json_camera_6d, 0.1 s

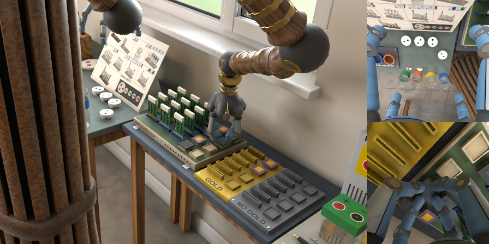R 141 54 1435, -5 86 51, -62 -42 66, 26, tips 0 -22 177, 26 -1 178, 0 23 178, -23 0 178. L -283 -356 1567, -5 85 53, 100 8 -4, 195, tips 0 110 179, 110 0 179, 0 -110 179, -110 0 179. Base. Camera 791, 5 -86 -50
{"right": {"position": [0.141, 0.054, 1.435], "rotation": [-0.781, 0.282, -0.558, -0.623, -0.423, 0.658], "gripper": 0.026, "thumb": [0.000, -0.022, 0.177], "index": [0.026, -0.001, 0.178], "middle": [0.000, 0.023, 0.178], "ring": [-0.023, 0.000, 0.178]}, "left": {"position": [-0.283, -0.356, 1.567], "rotation": [0.071, -0.528, 0.846, 0.996, 0.078, -0.035], "gripper": 0.195, "thumb": [0.000, 0.110, 0.179], "index": [0.110, 0.000, 0.179], "middle": [0.000, -0.110, 0.179], "ring": [-0.110, 0.000, 0.179]}, "base": [0.000, 0.000, 0.000]}

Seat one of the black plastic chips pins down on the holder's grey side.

{"right": {"position": [0.141, 0.049, 1.432], "rotation": [-0.781, 0.283, -0.557, -0.623, -0.422, 0.659], "gripper": 0.011, "thumb": [0.000, -0.003, 0.165], "index": [-0.005, 0.000, 0.158], "middle": [0.000, -0.007, 0.158], "ring": [0.007, 0.000, 0.158]}, "left": {"position": [-0.283, -0.356, 1.567], "rotation": [0.071, -0.528, 0.846, 0.996, 0.077, -0.036], "gripper": 0.195, "thumb": [0.000, 0.110, 0.179], "index": [0.110, 0.000, 0.179], "middle": [0.000, -0.110, 0.179], "ring": [-0.110, 0.000, 0.179]}, "base": [0.000, 0.000, 0.000]}
